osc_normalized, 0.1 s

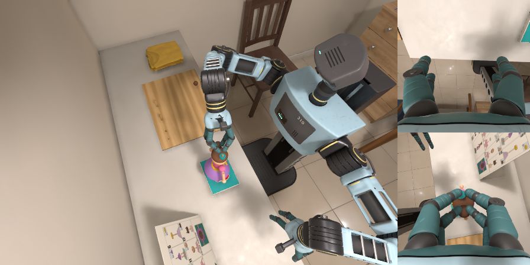R 479 30 342, 11 57 -82, 98 -20 0, 3, tips 19 -10 131, 19 9 131, -19 12 131, -19 -11 131. L 376 362 211, 0 0 -100, 0 -100 0, 112, tips 19 66 131, 19 -66 131, -19 -66 131, -19 66 131. Base. Camera 635 244 945, -16 -43 -89, -92 39 -2

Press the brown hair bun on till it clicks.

[0.001, 0.002, 0.033, -0.003, -0.001, -0.001, 0.93, 0.000, 0.000, 0.000, 0.000, 0.000, 0.000, 0.000, 0.000, 0.000, 0.000, 0.009, 0.005, 0.000, 0.000, 0.000, 0.000, 0.000, 0.000, -1.00, 0.000, 0.000, 0.000, 0.000, 0.000, 0.000, 0.000, 0.000, 0.000, 0.000, 0.000, 0.000, 0.000, 0.000, 0.000]
